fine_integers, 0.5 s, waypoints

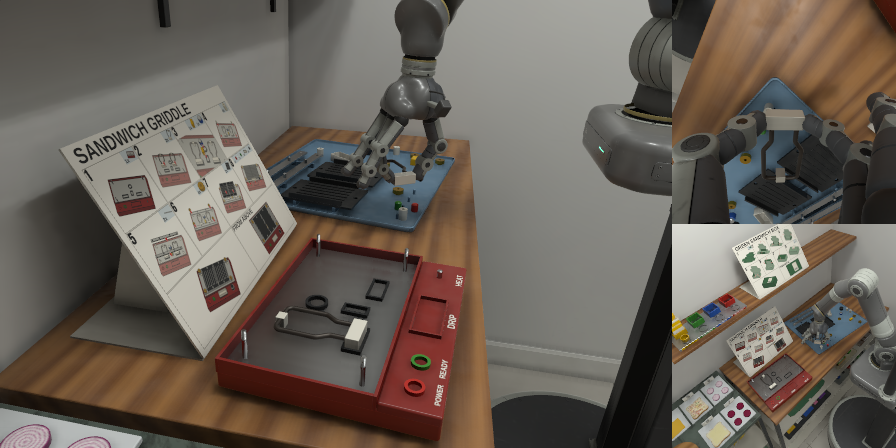R 483 40 983, 4 2 -100, 83 55 4, 37, tips 0 -30 175, 30 97 176, 0 30 178, -30 104 173. Base. Camera 403 980 1301, 20 -89 -42, -97 -23 3
48274,3961,98331,14751,27420,546,3721,0,-3021,17548,3034,9675,17595,0,3030,17765,-3034,10354,17308,0,0,0

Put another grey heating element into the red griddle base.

48427,21482,98276,6018,30636,859,2230,0,-587,16683,3034,9637,17613,0,-667,16275,-3034,10748,17040,-4,0,2
